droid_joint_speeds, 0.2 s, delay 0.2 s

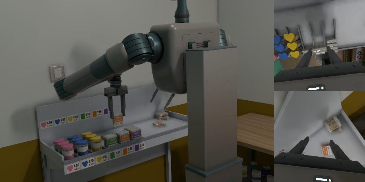R joints 74 60 -100 98 -104 37 85, 664 -338 126, 41 32 -86, -57 -64 -51, 94. L joints 62 28 -76 114 -112 100 81, 508 87 163, 0 0 -100, 0 -100 0, 66. Torso joints 921. Base. Camera -991 999 630, 80 -56 -19, -58 -81 -5

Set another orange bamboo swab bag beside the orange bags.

[0.13, -0.11, -0.19, -0.07, -0.46, 0.29, -0.74, 0.27, 0.00, 0.00, 0.00, 0.00, 0.00, 0.00, 0.00, 0.51, 0.000, 0.000, 0.000, 0.00]
